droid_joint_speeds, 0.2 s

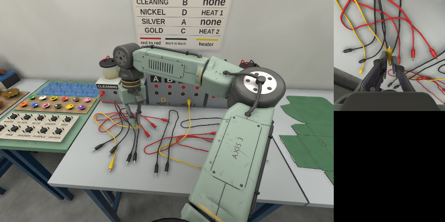R joints 35 109 -86 100 118 -92 34, 664 158 870, -15 2 -99, 53 -84 -10, 11. Torso joints 564. Base. Camera 240 6 1301, 75 5 -66, 6 -100 0

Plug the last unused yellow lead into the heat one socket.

[0.19, 0.02, 0.01, -0.03, -0.12, 0.09, 0.17, 1.00, 0.000, 0.000, 0.000, 0.00]
